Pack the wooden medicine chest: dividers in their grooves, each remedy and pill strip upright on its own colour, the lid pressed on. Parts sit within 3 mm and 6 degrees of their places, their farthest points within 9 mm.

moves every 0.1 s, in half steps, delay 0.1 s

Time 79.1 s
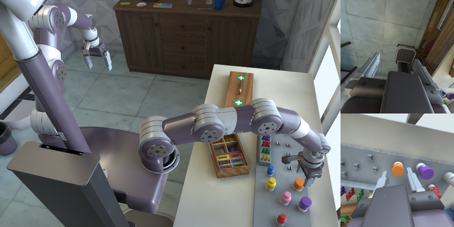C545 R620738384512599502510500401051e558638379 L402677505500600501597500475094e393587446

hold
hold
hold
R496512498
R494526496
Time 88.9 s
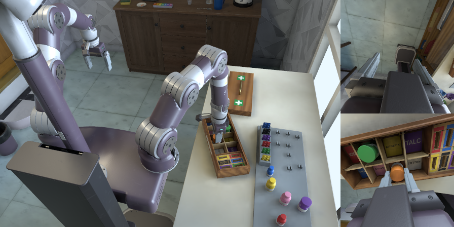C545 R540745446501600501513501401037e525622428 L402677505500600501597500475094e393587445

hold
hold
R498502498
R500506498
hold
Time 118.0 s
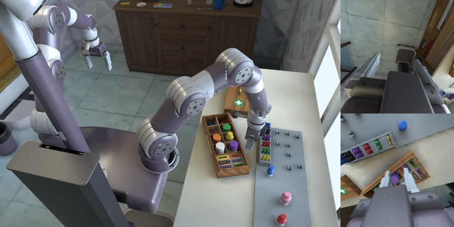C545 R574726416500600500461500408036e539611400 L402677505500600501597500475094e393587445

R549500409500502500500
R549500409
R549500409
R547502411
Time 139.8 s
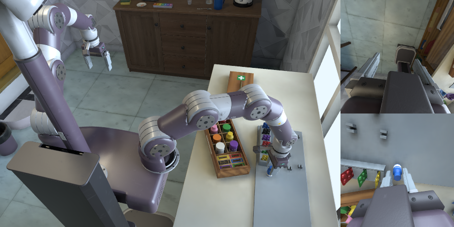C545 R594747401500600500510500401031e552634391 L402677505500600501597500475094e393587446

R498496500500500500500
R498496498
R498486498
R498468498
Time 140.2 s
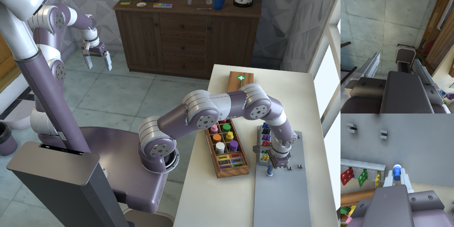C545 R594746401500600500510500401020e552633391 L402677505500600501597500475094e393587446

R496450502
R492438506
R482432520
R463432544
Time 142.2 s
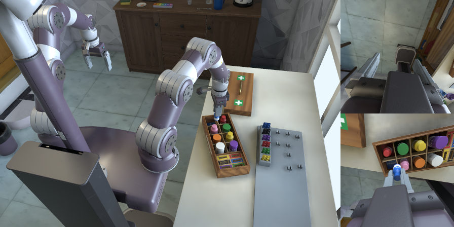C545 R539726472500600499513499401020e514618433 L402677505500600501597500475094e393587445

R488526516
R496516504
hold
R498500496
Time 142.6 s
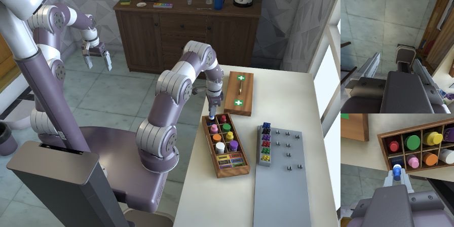C545 R537731475500600500513500401020e514621435 L402677505500600501597500475094e393587445

hold
hold
hold
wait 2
R500500498
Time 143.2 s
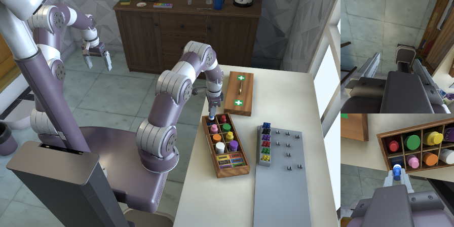C545 R536731475500600500513500401020e514621435 L402677505500600501597500475094e393587445

hold
R500498498
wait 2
R498514498
R498530498
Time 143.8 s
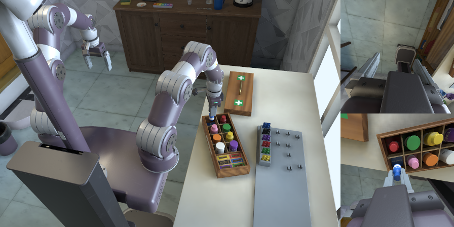C545 R537732475500600500513500401020e514622436 L402677505500600501597500475094e393587445

R498540498502500498500
R498542498
R498536498
R498528498
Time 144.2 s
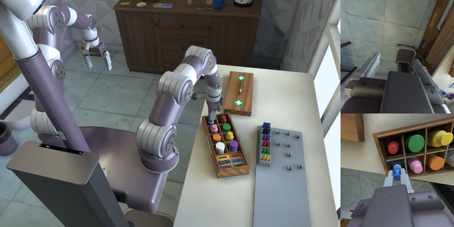C545 R536741475501600500513500401020e515629438 L402677505500600501597500475094e393587445

R500520498
R500514498
R498508498
hold
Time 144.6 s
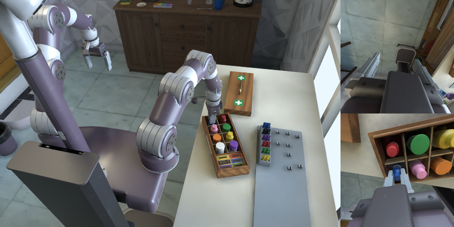C545 R536746475501600501513501401020e515632438 L402677505500600501597500475094e393587445

hold
R500498498500500500510
hold
hold
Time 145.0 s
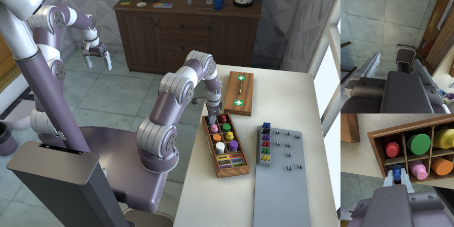C545 R536746475501600501513501401030e515632438 L402677505500600501597500475094e393587445

hold
R498494498
R498478498
R500460496
R508450482500502500500
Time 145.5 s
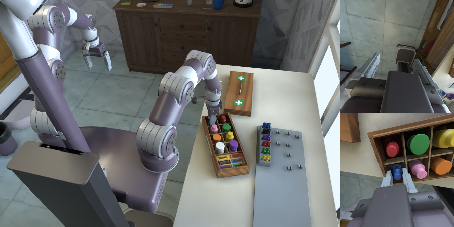C545 R536743475501600501513501401030e515629437 L402677505500600501597500475094e393587445

R520446466500504500500
R535456440500506502500
R547470421500508502500
R555484411498508500500
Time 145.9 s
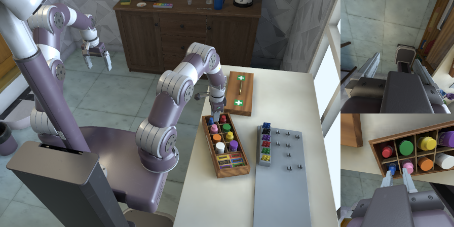C545 R542733465500600501510501400030e520618429 L402677505500600501597500475094e393587445

R555492407498510500500
R555496407498510500500
R555500407498510500500
R555502407498510500500
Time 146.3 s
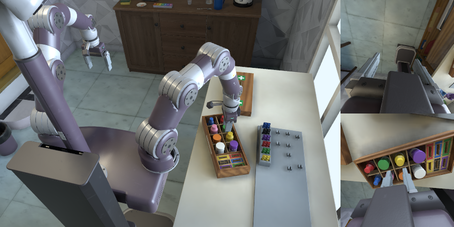C545 R555731446500600501503501400030e529615418 L402677505500600501597500475094e393587445

R555502407498510498500
R555502407498510498500
R555502407500508500500
R555502407500508500500
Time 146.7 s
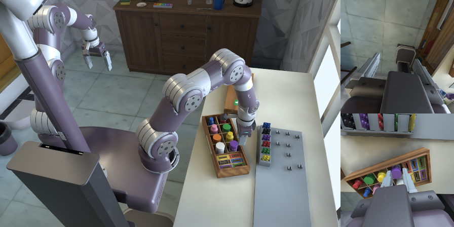C545 R567732425500600501495501400030e537615405 L402677505500600501597500475094e393587445

R555502409498510500500
R555502409498510498500
R555502407498510498500
R557502407498510500500
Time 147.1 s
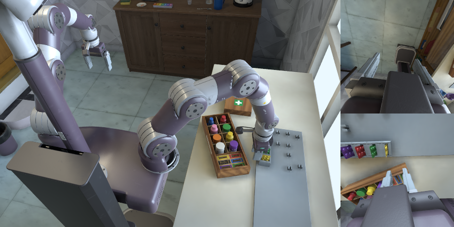C545 R580733405500600501488501401030e544618392 L402677505500600501597500475094e393587446

R557502407498510500500
R555502409498510498500
R555502409498508498500
R551502415498508498500
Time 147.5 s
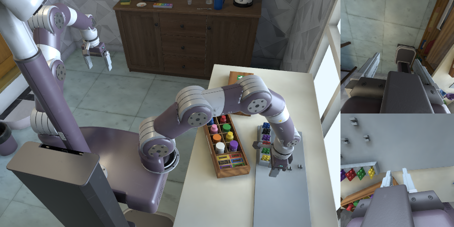C545 R592733385500600500481500402030e550623379 L402677505500600501597500475094e393587446

R545502425500508500500
R535500440500506500500
R523500458498504498500
R510500478
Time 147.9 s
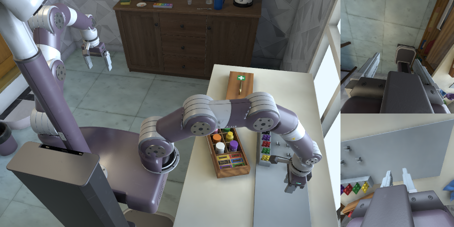C545 R601734371499600501476500403030e552628371 L402677505500600501597500475094e393587446

hold
hold
hold
hold
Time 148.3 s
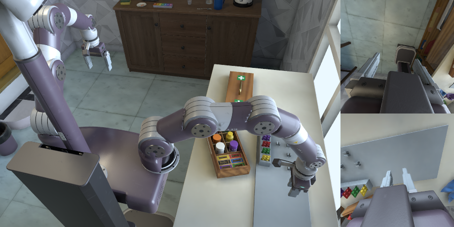C545 R602734369500600500476500403030e553628371 L402677505500600501597500475094e393587446

hold
B502501500
B509502500
B519504500
B528507500
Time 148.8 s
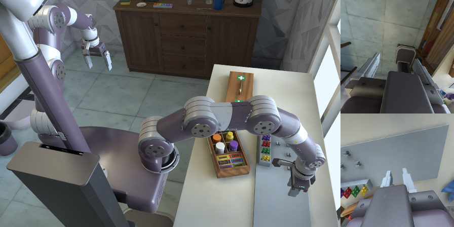C545 R602734371500600500476500403030e553628375 L402677507500600501597500475094e394587450

B537509500
B545511500
B552512500
B557514499
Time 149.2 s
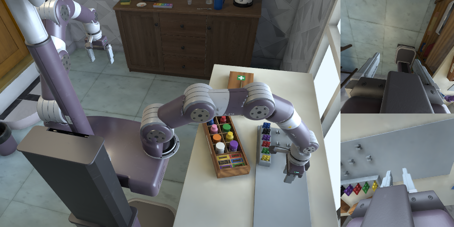C545 R602734389500600500476500403030e553628395 L402677525500600501597500475094e394587469

B561515499
B564515500
B565515500
B563515500
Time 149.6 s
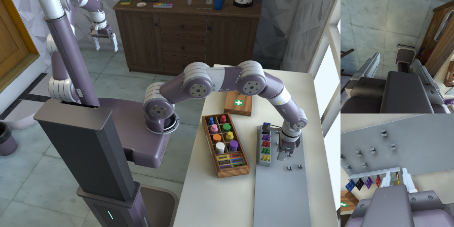C545 R603734417500600500476500403030e554628423 L403677554500600501597500475094e395587498

B561515500
B558514500
B554513499
B547511499
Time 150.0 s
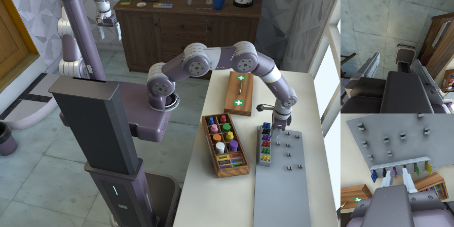C545 R604734442500600500475500403030e554628443 L404677578500600501597500475094e395587518

B539509500
B531507500
B522505500
B512503500
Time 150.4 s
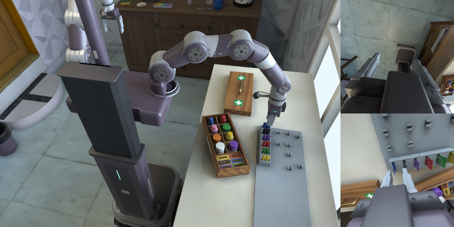C545 R604734460500600499475499403030e554628461 L405678597500600500597500475094e396587536

hold
hold
hold
hold
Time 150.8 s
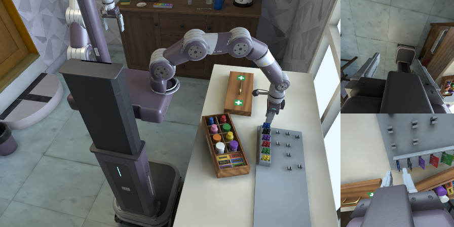C545 R604734463500600500475500403030e555628465 L404677599500600501597500475094e396587539

hold
hold
hold
hold
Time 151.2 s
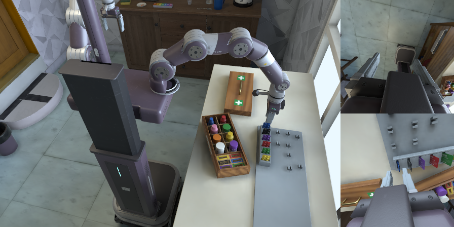C545 R604734463500600500475500403030e555628465 L405677600500600501597500475094e396587540

R496514494
R494530492
R496532494
R498528496
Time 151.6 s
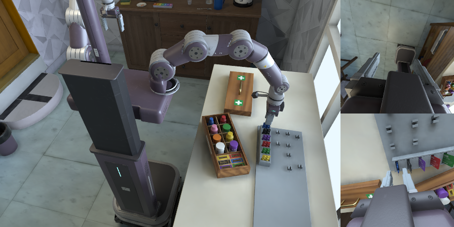C545 R604739462500600500475500403030e556632464 L405677599500600501597500475094e396587540

R498522498
R496518498
hold
hold
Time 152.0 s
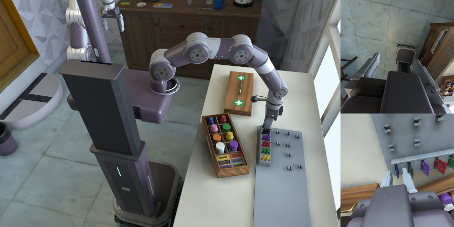C545 R604744462500600500475500403030e556635464 L405677599500600501597500475094e396587540

R498498500
hold
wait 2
R496496498
hold
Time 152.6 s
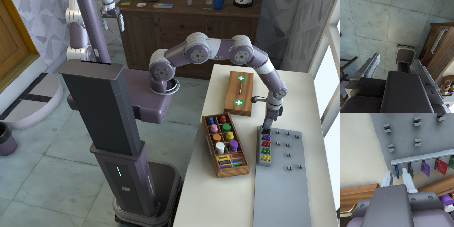C545 R604744462500600500475500403030e556635464 L405677599500600501597500475094e396587540

hold
hold
R498498500500500500476
hold
hold
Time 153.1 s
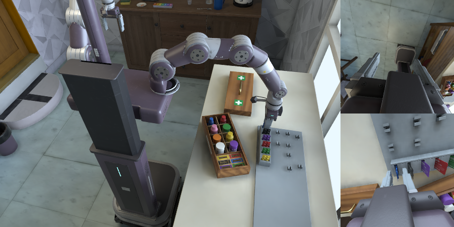C545 R604744462500600500475500403007e556635464 L405677599500600501597500475094e396587540

R498498498502500500497
hold
hold
R498488498500500498509
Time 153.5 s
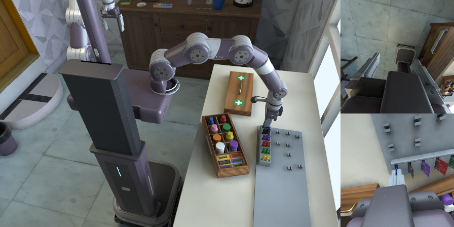C545 R604744462500600501475500403003e556635464 L405677599500600501597500475094e396587540

R498470498
R496454500
R496444500
R492434492500498502500
